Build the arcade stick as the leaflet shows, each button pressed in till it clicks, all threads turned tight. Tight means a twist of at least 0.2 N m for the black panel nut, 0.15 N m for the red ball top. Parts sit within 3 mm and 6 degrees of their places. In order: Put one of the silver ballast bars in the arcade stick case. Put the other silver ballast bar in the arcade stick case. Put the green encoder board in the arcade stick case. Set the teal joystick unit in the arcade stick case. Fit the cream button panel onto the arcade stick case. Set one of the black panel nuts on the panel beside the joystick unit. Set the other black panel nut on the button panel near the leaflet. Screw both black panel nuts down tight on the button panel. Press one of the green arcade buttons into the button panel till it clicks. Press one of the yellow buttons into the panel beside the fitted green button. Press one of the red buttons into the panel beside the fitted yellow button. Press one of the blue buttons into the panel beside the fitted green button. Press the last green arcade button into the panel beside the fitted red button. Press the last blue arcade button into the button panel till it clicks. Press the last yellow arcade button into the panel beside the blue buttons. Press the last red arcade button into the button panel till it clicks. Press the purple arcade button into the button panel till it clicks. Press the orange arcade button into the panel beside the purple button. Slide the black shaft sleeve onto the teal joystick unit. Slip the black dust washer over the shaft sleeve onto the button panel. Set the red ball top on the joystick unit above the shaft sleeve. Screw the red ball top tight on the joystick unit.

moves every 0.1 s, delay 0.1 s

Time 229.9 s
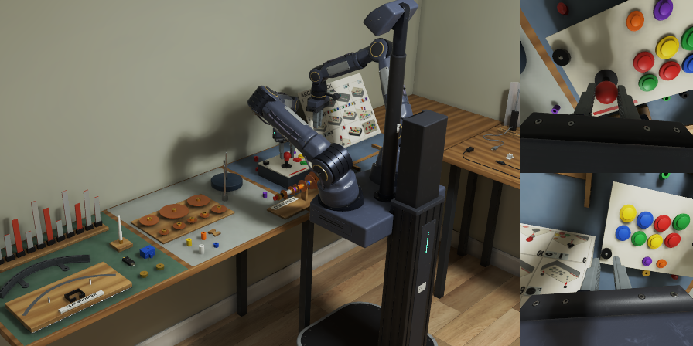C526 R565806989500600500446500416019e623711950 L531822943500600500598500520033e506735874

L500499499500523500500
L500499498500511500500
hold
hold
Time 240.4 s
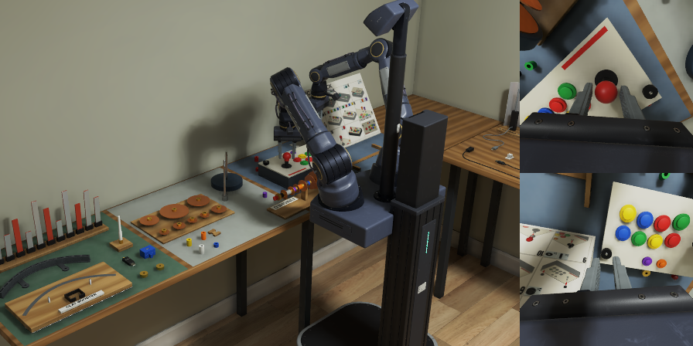C526 R565806989500600500446500416019e623711950 L531822943500600499400500494042e526719878

L500499498500447500500
L500499499500448500500
L500500499500447500500
L500500499500448500500
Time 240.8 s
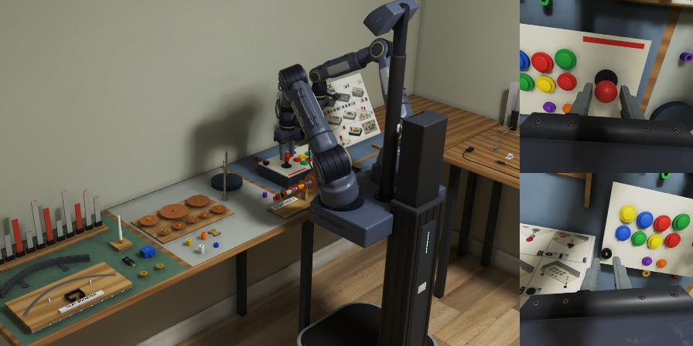C526 R565806989500600500446500416019e623711950 L531822943500600500435500424042e533716880

L500499499500447501500e515498505
L501499499500447501500
L500500498501448500500
L500499498501447500500
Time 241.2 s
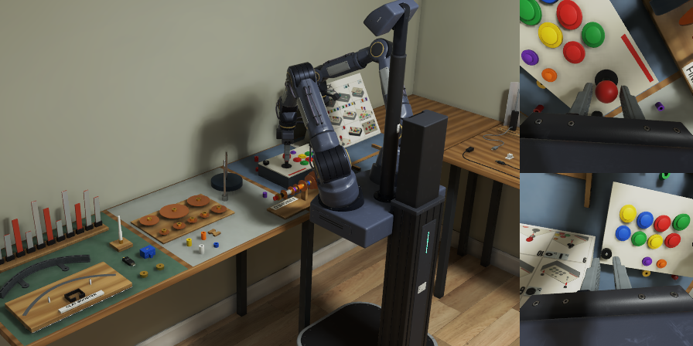C526 R565806989500600500446500416019e623712950 L531822943499600499508499400042e540714882

L500499499500448500500
L501499500500447500500
L500500499500448501500
L500500498500448501500
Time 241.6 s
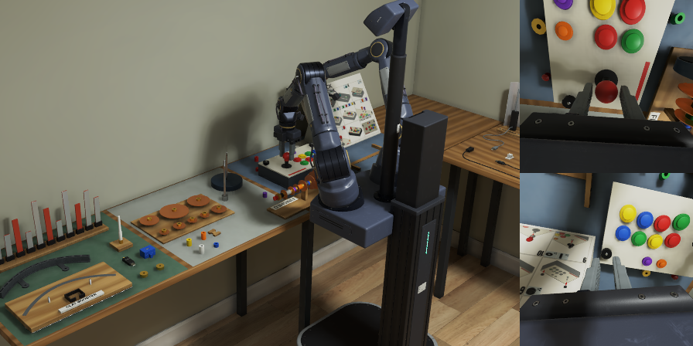C526 R565806989500600500446500416019e623712950 L531822943500600500577500437042e549714884

L500499498501450500487
L500499499501463500500
L500500499500477500500
L500500499500490500500
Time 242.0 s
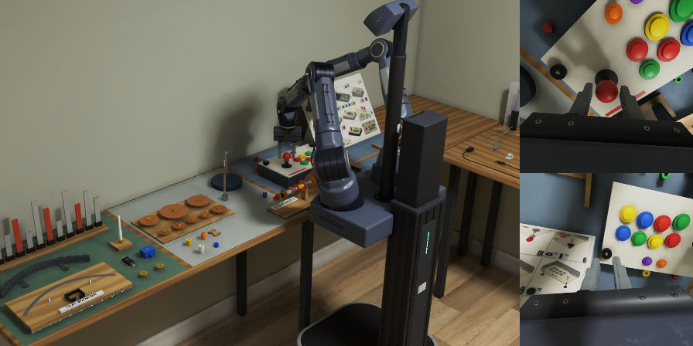C526 R565806989500600500446500416019e623712950 L531822943500600500600500502042e557714886

hold
hold
hold
hold
L500500499500522500500
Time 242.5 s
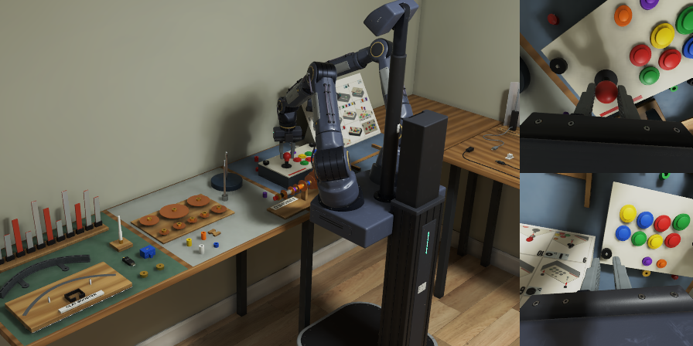C526 R565806989500600500446500416019e623712950 L531822943500600500599500511033e558715887

L500500498500544500500
L500500498500553500500
L500500498500553500500
L500500499499552500500e476501495
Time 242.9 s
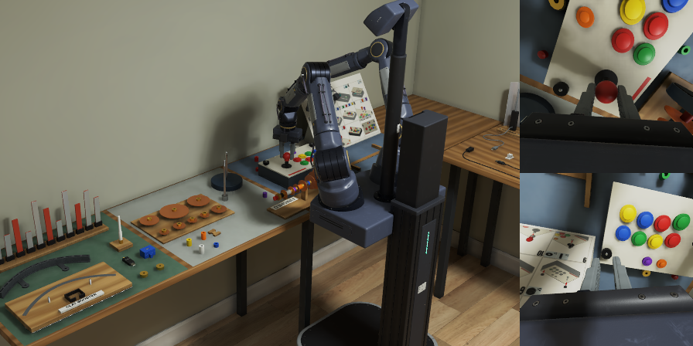C526 R565806989500600500446500416019e623712950 L531822943499600500587501450033e552714885

L500500499499552500500
L500500499500554499500
L501500498500554499500
L501500499500554499500
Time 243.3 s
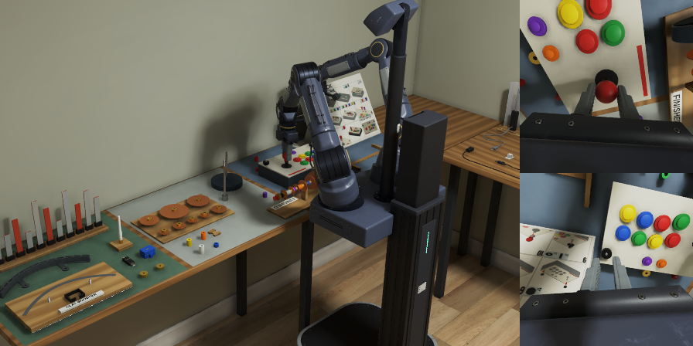C526 R565806989500600500446500416019e623711950 L531822943499600500525500403033e543714883

L501500499499552499500
L501500498499553499500
L500500498500553500500
L500500498500552500500
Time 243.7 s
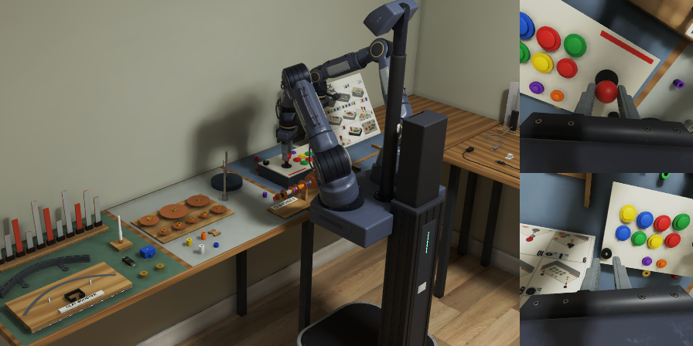C526 R565806989500600500446500416019e623711950 L531822943499600500448500414033e535715881

L500500499499552500500
L500500499499552500500
L500500499499552500500
L500500498500554500500
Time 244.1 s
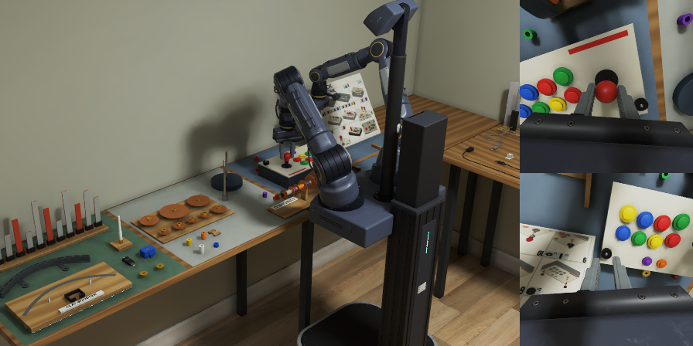C526 R565806989500600500446500416019e623711950 L531822943499600500403499477033e528718879

L500500498500552500500
L500500499500552500500
L500499499499554500500
L500499499499553500500
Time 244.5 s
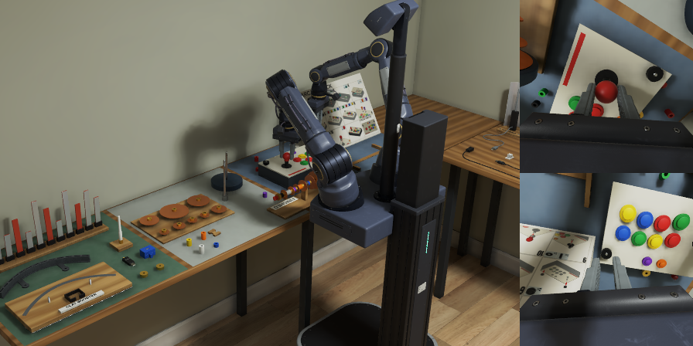C526 R565806989500600500446500416019e623711950 L531822943500600500415500553033e521721877

L501499499500552500500e484512497
L501499499500552500500
L500499499500552499500
L500499499500553499500
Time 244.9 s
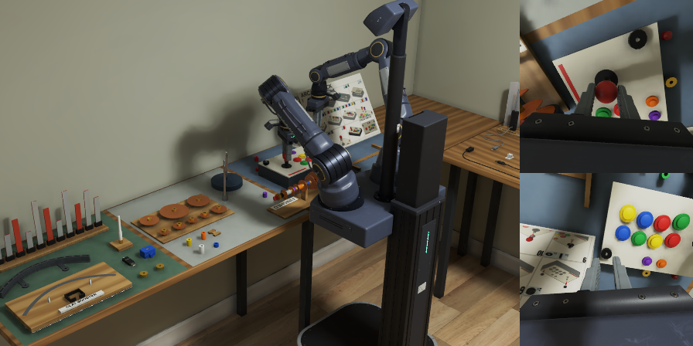C526 R565806989500600500446500416019e623711950 L531822943499600500479500598033e515726876

L501499498500553500500
L501499498500553500500
L501499499500552499500
L500499499499552499500
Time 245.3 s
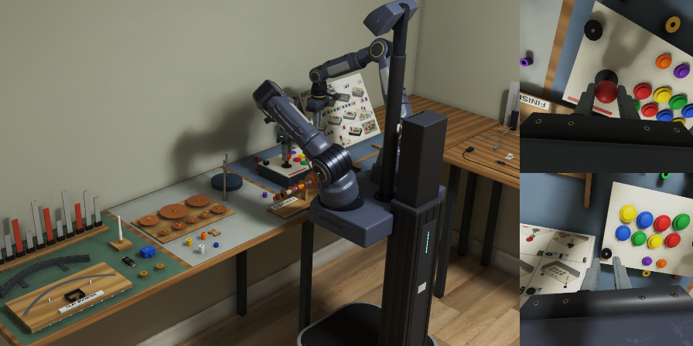C526 R565806989500600500446500416019e623711950 L531822943499600500555500584033e510730875

L500499499500553500500
L500499499500553500500e489514499
L500499499500551500500
L500499499500538500500
